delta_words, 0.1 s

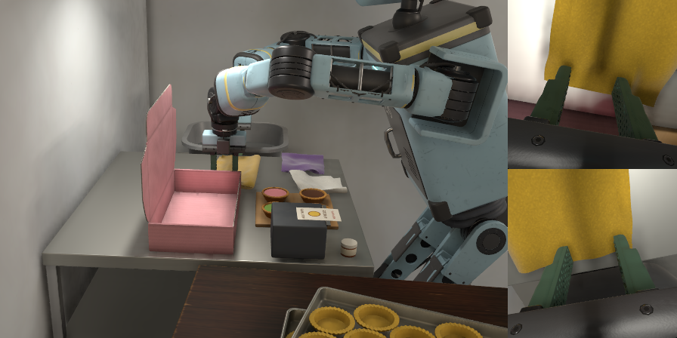R -50 554 1646, 0 100 0, -100 0 3, 42. L -62 551 1427, 1 100 1, 100 -1 -3, 42. Base. Camera 580, 1 35 94, 100 -3 0

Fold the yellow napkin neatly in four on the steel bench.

R right 3 up 13 tipaway 0 L right 3 up 12 tipaway 0
